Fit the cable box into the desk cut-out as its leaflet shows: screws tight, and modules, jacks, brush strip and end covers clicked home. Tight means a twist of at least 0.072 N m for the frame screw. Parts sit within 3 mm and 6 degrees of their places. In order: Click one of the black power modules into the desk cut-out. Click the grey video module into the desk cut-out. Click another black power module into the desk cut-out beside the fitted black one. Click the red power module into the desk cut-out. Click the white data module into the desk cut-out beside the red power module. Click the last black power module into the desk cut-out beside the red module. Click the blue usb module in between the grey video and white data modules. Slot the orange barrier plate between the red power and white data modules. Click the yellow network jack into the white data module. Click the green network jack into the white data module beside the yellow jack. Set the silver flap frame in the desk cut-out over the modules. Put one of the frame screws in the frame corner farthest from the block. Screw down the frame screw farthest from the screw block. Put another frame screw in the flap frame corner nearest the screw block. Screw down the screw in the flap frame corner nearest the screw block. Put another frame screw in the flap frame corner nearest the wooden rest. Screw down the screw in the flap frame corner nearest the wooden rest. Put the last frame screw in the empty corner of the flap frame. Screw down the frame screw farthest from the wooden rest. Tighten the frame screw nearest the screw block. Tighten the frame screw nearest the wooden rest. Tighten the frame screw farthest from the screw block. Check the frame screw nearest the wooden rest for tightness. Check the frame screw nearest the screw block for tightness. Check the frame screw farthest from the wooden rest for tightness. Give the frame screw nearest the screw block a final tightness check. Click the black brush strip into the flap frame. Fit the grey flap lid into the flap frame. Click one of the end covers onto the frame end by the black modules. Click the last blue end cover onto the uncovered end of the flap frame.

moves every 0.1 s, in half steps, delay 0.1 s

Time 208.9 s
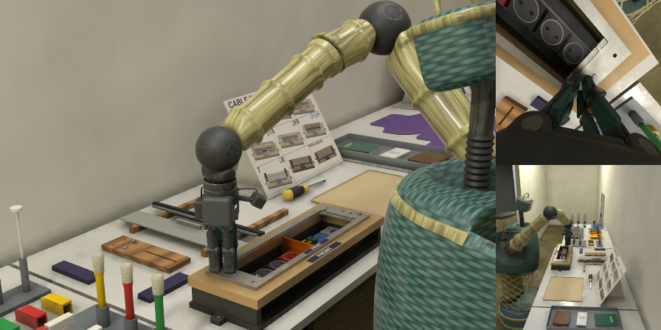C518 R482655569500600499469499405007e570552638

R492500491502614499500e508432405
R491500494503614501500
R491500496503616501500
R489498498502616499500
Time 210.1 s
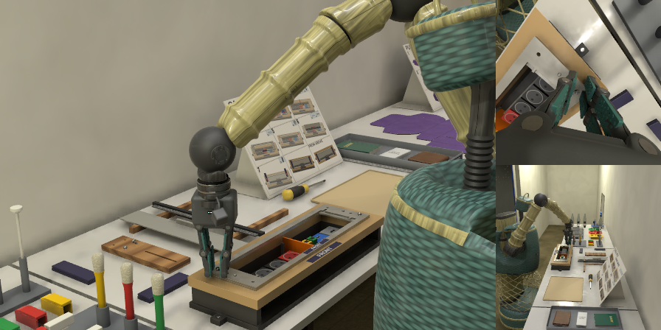C518 R479655567500600500401500512018e573531603

R507494500499420498500
R512492504499392498500
R509494504498386501500
R508498505498386501500e496560590
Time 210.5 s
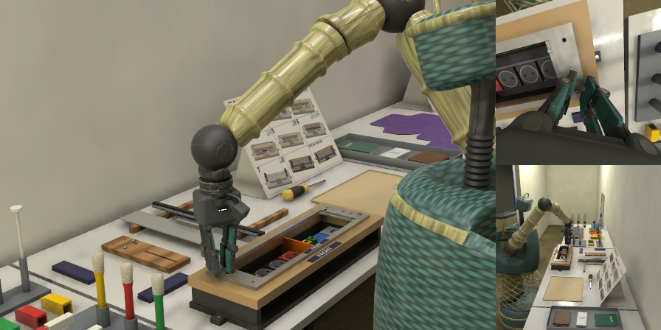C518 R481653567500600500418500442018e572541624

R507500507500384500500e491564584
R505500508500384500500e489568580
R504500510499386498500e488570574
R501502509499388498500e487570565
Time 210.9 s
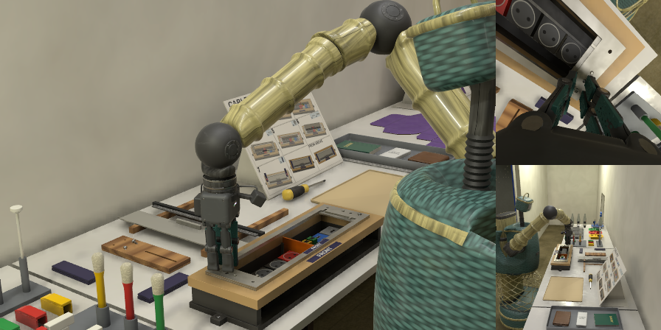C518 R482653569500600500483500402018e570552638

R496502509499388498500e484570557
R496500509500392500500
R495500508498394501500
R493500504499394498500
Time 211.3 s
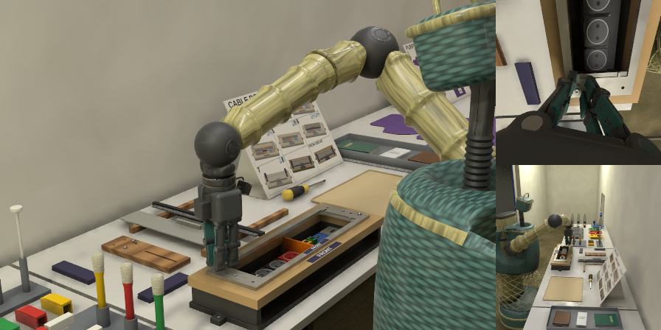C518 R482653571500600500562500422018e567567651

R490502504499396498500
R489502502500396500500
R492500503500396500500
R490500499500396500500
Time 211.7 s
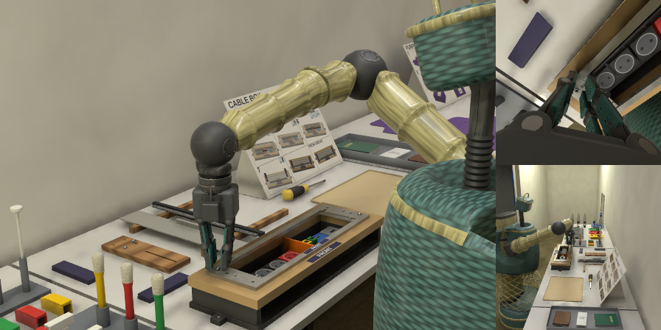C518 R479653572500600500600500500018e562584659

R491502496500394500500
R492502495500396500500
R493504493499396498500
R492504491499394498500
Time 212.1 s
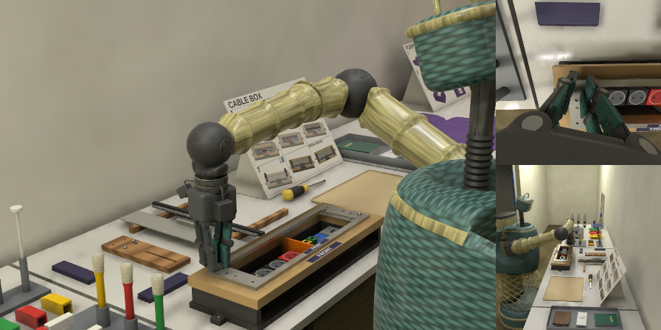C518 R478653571500600500569500572018e557595662

R495506492500394500500
R496504490498396501500
R498504489498396501500
R501502490500394500500
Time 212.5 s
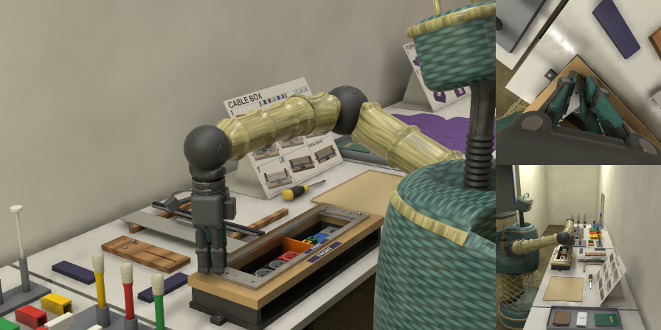C518 R477654569500600500496500600018e553605662

R504500491500406500483
R501500494500446500500
R499500498500496500500e498506501
R499500503500550500500e504488500
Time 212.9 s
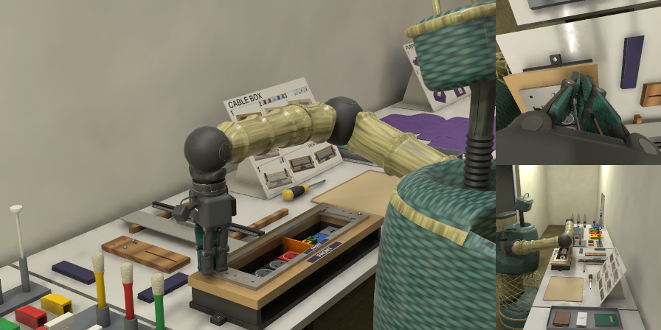C518 R477655568500600500456500590008e551610663

R499500506500588500500
R500500507502604499500
R503500508502606499500
R504500507502606499500
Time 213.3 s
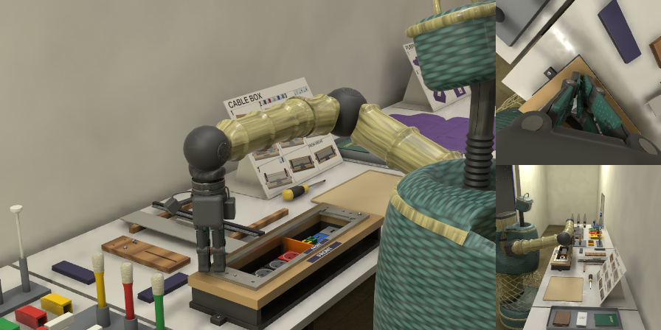C518 R477655570500600500527500596007e554602662

R506500506500606500500e518460495
R508500505500608500500e518460495
R509500504502606499500e518452491
R510500501502606499500e519448488
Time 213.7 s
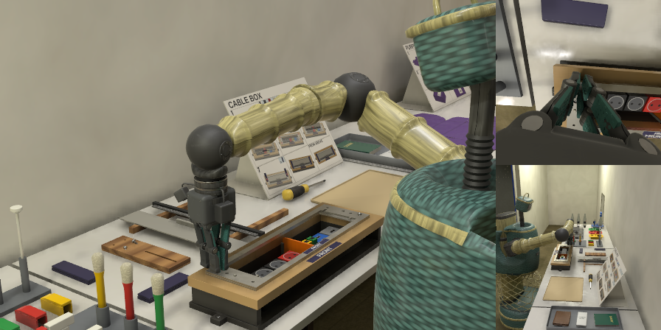C518 R478655572500600500588500547007e559592661

R510500501502606499500e519448486
R511500498502606499500
R510500496502606499500
R510500494502606499500
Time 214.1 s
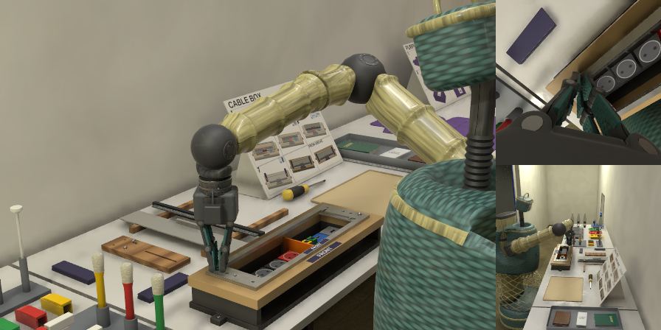C518 R480655572500600500595500469007e563580658

R509500492500606500500
R506500491500606500500
R505500490500606500500
R504500488500608500500
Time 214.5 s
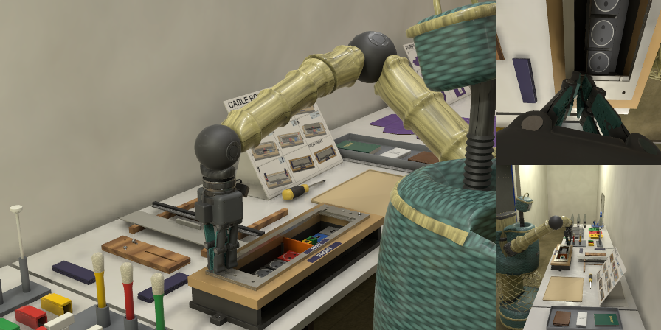C518 R482655571500600500543500410007e567567650

R502500489502610499500
R500500488502610499500
R498500489502610499500
R496500490502612499500
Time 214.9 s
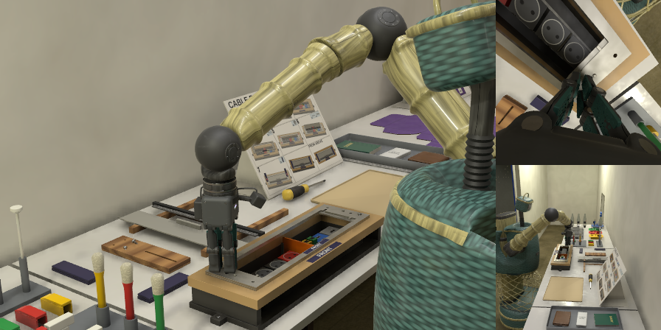C518 R482655568500600500461500408007e569552638

R495500492502616499500
R493500493503616501500
R491500494503614501500e508436400
R491500496502616499500e507440394
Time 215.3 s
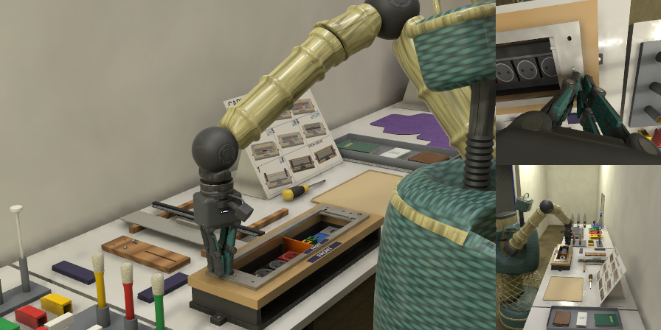C518 R480655567500600499404500472007e572539619

R493500500502588499500
R497500499502542499500
R500500500502510499500
hold
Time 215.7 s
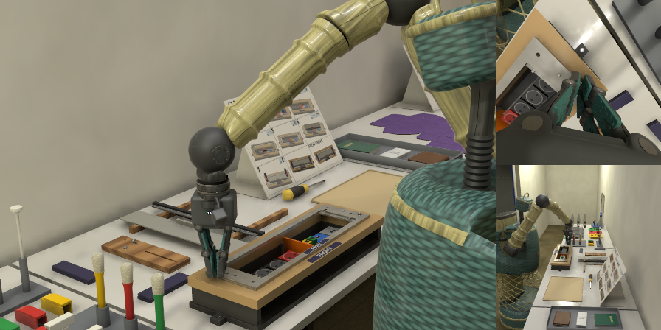C518 R479655567500600499401500512007e572533609

hold
R500500500500498500510e498506511
R502498499500488500500e498514527
R506496501500448500500
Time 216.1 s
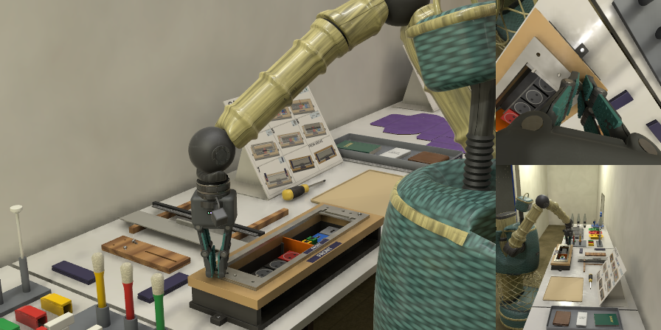C518 R479655567500600500400500508017e572534611

R508494502500406500500
R509494504500388500500
R509496504499386498500
R508498505499384498500
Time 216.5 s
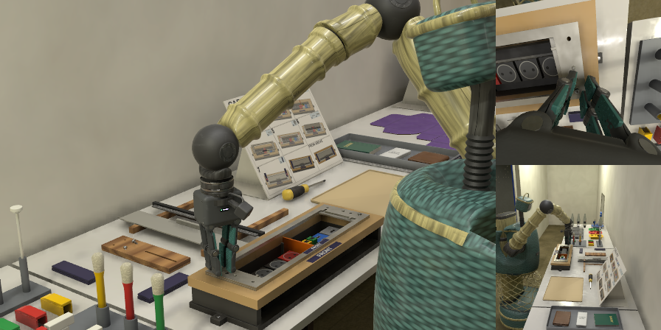C518 R481653567500600500424500435018e571546630

R505500508498386501500
R504500510498388501500
R502502511499388498500
R499502510499390498500
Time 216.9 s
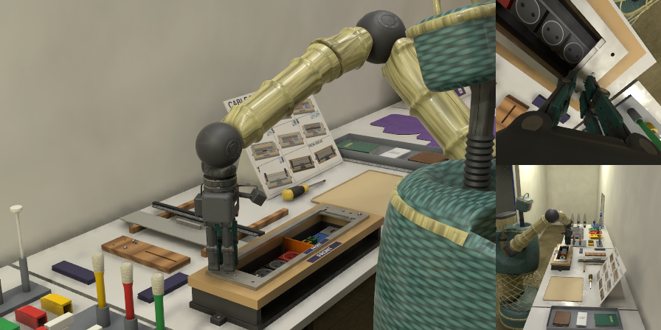C518 R482653569500600500500500400018e568562647

R498502508500390500500
R495500508500392500500
R494500506500394500500
R492502505500396500500
